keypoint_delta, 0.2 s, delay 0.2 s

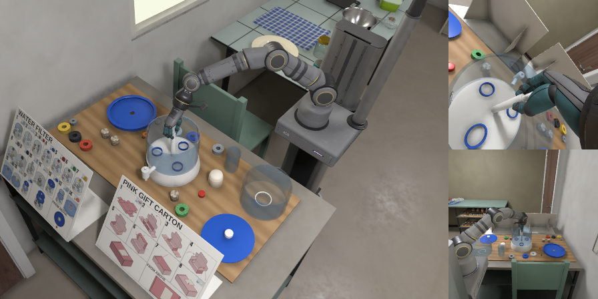R -68 1123 1036, 1 100 1, -64 1 -77, 11, tips 12 25 105, 20 49 105, 5 49 105. Base. Camera 1317, 9 75 66, 99 -11 0

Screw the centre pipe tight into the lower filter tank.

R500502504501500472501500522t503515495i499495498m500494498 B500500500
